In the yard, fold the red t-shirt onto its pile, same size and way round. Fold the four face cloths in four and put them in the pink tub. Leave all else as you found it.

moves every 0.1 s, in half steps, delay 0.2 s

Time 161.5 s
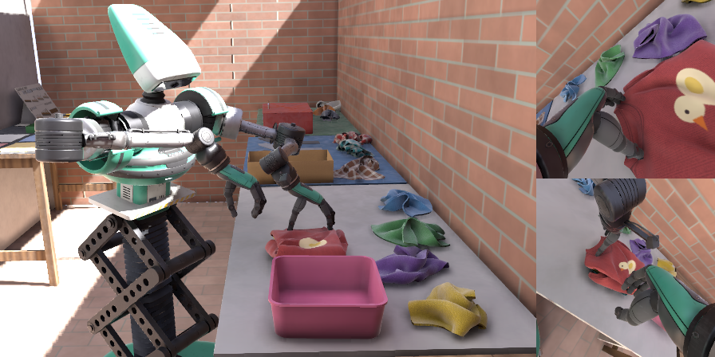C515 R481610573500600500600500509035t515522625i521572625m504572625r487572621l472574609e389550520 L527632604499600500401499490096t515512623i521397624m504395625r488393622l472396602e514585686

L504502503501502502500i500505501m500498500
Li500504501
L500502500m500501501
Li500503501
Lm500502501
L500494500499500503500
L503480501499500507500m500502500
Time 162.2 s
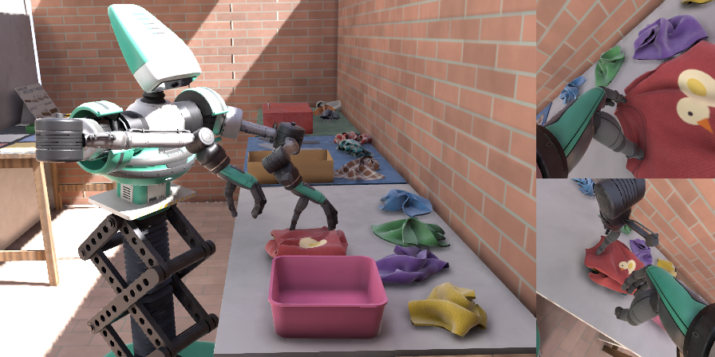C515 R481610573500600500600500509035t515522625i521572625m504572625r487572621l472574609e389550520 L528632604499600500400499491096t515512623i521403626m504392625r488393622l472396602e514584687

L504468500499500512500
L509460500498502514500i500495499
L513460498499504516500i500490498e504478505
L518468496498504519500i500490497e504478500
L523478489499504521500
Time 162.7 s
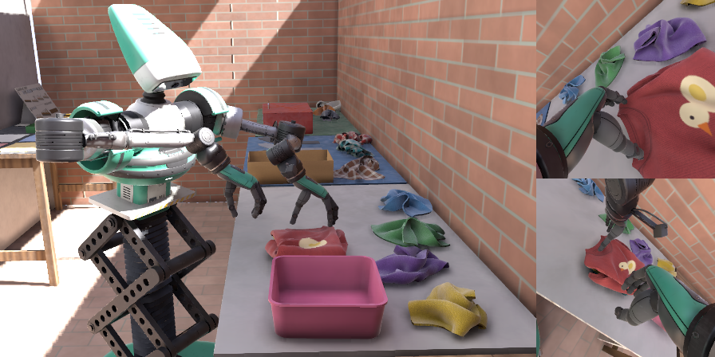C515 R481610573500600500600500509035t515522625i521572625m504572625r487572621l472574609e389550520 L529627604492600499401492492096t515512623i521405627m504394626r488393622l472396602e515582688

L531486481499504521500
L533488471498506519500m500499500
L533492468498506519500
L530496470499506516500
L524498475499506512500
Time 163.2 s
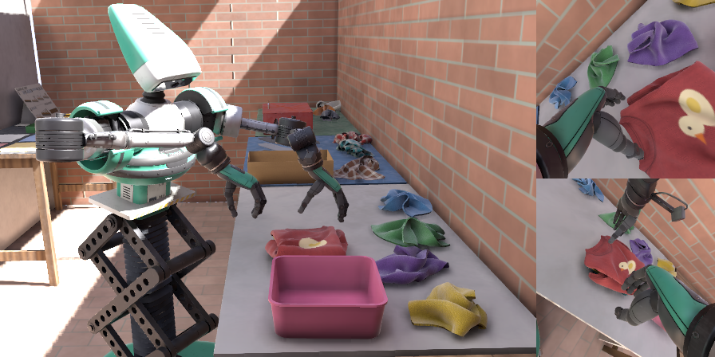C515 R481610573500600500600500509035t515522625i521572625m504572625r487572621l472574609e389550520 L535621600475597499403474496096t515512623i521395624m504394626r488393622l472396602e516579685

L515498486
L506498495
L502500499500500500500
hold
hold
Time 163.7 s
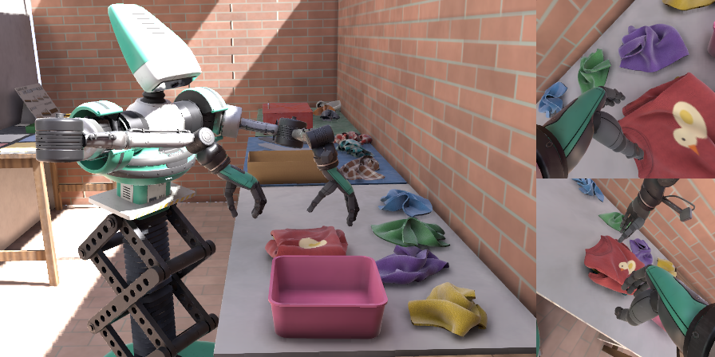C515 R481610573500600500600500509035t515522625i521572625m504572625r487572621l472574609e389550520 L540620595466594500406466500096t515512623i521395624m504393626r488393622l472396602e516578679

hold
R500500500t500499500l500501500 L498498501
R505506502501502493500t500494500i500506500m500506500r500506500l500506500 L500492504501504497500
R513512505502504486500t500488500i500511500m500511500r500512500l500512500 L500486509499508494500
R520516508503506479500t501484500i500516500m500516500r500515500l500515500 L500482513498512492500
R523520511501506475500t501482500i500517500m500517500r500517500l500515498 L500478518500516491500
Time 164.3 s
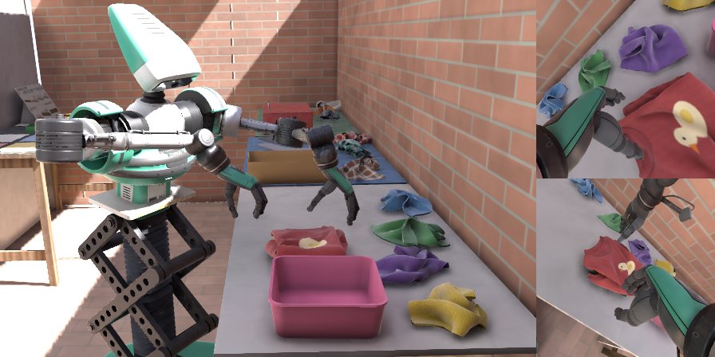C515 R482611573503600500600497508042t514519625i521575625m504575625r487576622l472578609e388550520 L540620595467594501406467502096t515512623i521395624m504393626r488393622l472396602e516578679

R524524513501506470500t500482500i500517500m500517500r500517500l500513496 L502476523500518491500
R523524515501506470500t500482498i500514500m500517500r500517500l500511495 L502476528499520489500
R519524515501506470500m500512500r500510500 L502480532497520490500
R512522516500506473500i500506499r500507500l500506497 L503482534497520490500
R508522516500506473500 L503486538498520492500
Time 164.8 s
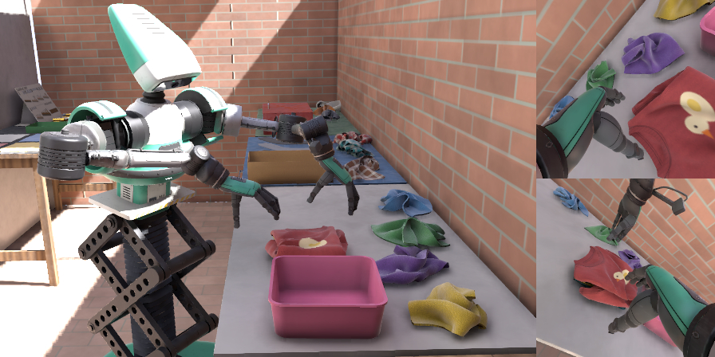C515 R489616576526597501596474502096t515491624i521602625m504602626r487603622l472600605e389558519 L540614601476597504405475517096t515512623i521395624m504393626r488393622l472396602e516576686

R506522517500504473500 L502488541498522492500
R503522521500504473500 L503492547497522493500
R502522523500504473500 L507492555497520493500e485486570
R501522524498504474500 L509492560497520493500
R500522522499504476500e510546511 L508492563497522493500
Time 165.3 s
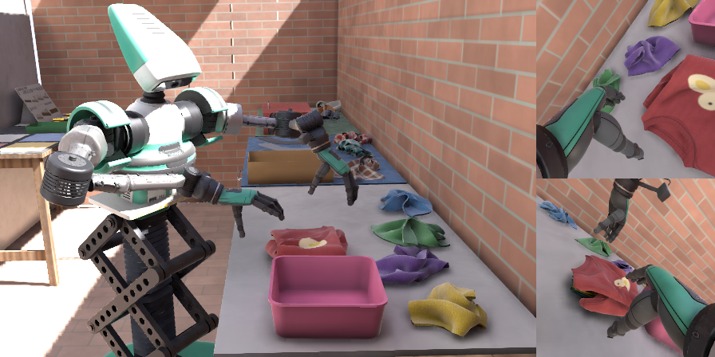C515 R492622580548588499588452498096t515488623i521604625m504606626r487607622l472604603e390571520 L542611612485599506408484535096t515512623i521395624m504393626r488393622l472396602e515575700

R502522521500504478500e512542510 L506496564497522493500
R502522519499502480500e512540512 L507496565495522494500
R503520514498502483500e510534511 L506498564496520495500
R503520512498502487500 L506498564496520495500
R506520508499500489500 L505498560495520494500
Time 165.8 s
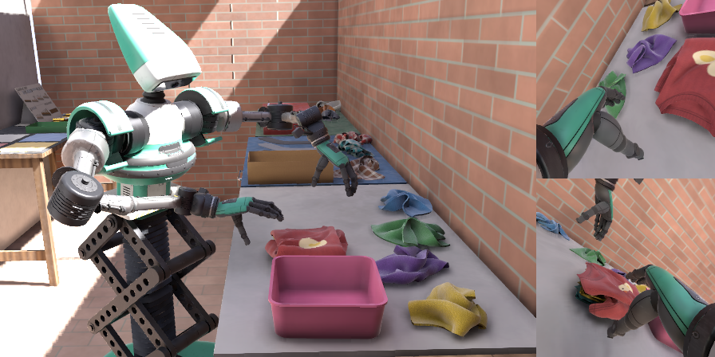C515 R493628586564577497577436496096t515488623i521604625m504606626r487607622l472604603e392583522 L544610628493600504416491553096t515512623i521395624m504393626r488393622l472396602e507571720

R507520505500500491500 L505498560495520494500
R509518505 L502500555496516495500
R509514505500500496500 L503498547496514495500
R507510501 L502500537496512497500
R504508500 L502500526497508499500
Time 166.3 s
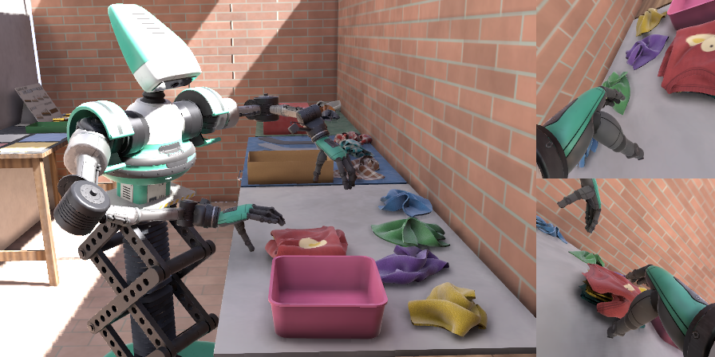C515 R495632588570572497572430496096t515488623i521604625m504606626r487607622l472604603e394589525 L545610643499600501425498566096t515512623i521395624m504393626r488393622l472396602e495566736

L500500513499504498500
hold
hold
R500500500
hold
hold
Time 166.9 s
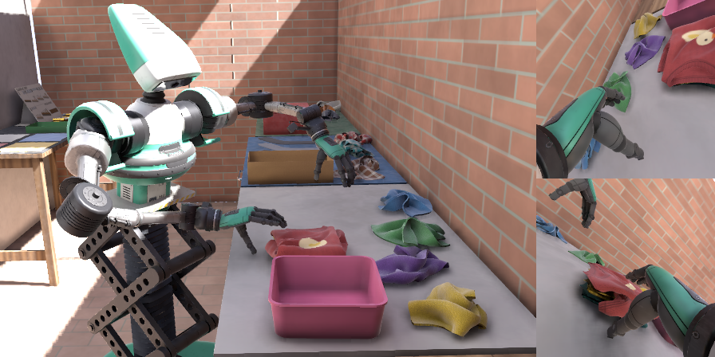C515 R496634588571571496571429496096t515488623i521604625m504606626r487607622l472604603e395591525 L546610648501600500429500570096t515512623i521395624m504393626r488393622l472396602e490563741

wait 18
R505498502
R510498502
R515498504
R518500505
R520498504
R521498503
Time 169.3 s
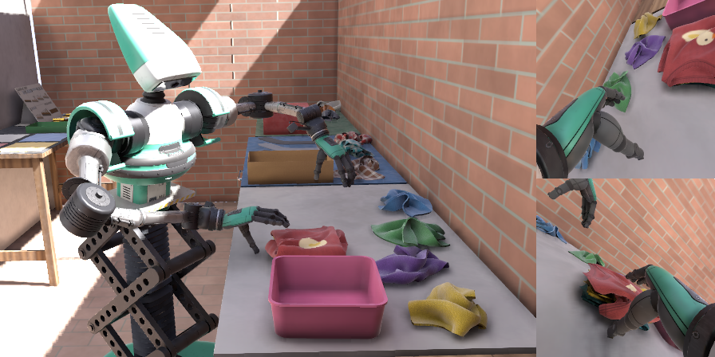C515 R498634588570571497571429496096t515488623i521604625m504606626r487607622l472604603e397591526 L546610648501600500429500570096t515512623i521395624m504393626r488393622l472396602e490563741

R521496501
R521496501
R520494499e519494502
R518492500e516492501
R512486501e511492499
